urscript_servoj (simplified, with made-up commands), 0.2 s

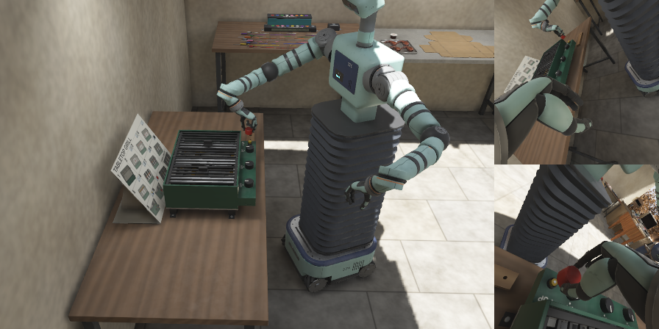R joints 57 25 -42 60 136 -130 -57, 467 -112 178, 0 1 -100, -79 61 1, 16, tips 13 19 104, 13 59 105, 5 37 53. L joints 0 79 7 71 151 -111 -53, 328 569 257, 0 0 -100, -34 94 0, 26, tips 13 -20 105, 18 -58 105, 4 -59 105. Torso joints 349. Base. Camera 1024 1418 1176, -27 -76 -59, -94 33 1
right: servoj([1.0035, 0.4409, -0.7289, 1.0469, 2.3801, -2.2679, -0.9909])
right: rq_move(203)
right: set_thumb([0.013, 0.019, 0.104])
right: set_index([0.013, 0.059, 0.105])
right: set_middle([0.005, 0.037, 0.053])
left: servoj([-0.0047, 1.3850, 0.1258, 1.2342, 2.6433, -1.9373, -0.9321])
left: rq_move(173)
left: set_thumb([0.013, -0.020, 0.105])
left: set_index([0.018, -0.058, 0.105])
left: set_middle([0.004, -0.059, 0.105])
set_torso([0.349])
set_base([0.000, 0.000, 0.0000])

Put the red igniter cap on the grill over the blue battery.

right: servoj([0.9789, 0.3910, -0.7267, 0.9845, 2.3110, -2.2583, -1.0774])
right: rq_move(251)
right: set_thumb([0.015, 0.036, 0.100])
right: set_index([0.015, 0.044, 0.101])
right: set_middle([0.005, 0.038, 0.053])
left: servoj([-0.0070, 1.3857, 0.1275, 1.2374, 2.6435, -1.9358, -0.9311])
left: set_thumb([0.012, -0.020, 0.105])
set_base([0.000, 0.000, 0.0001])
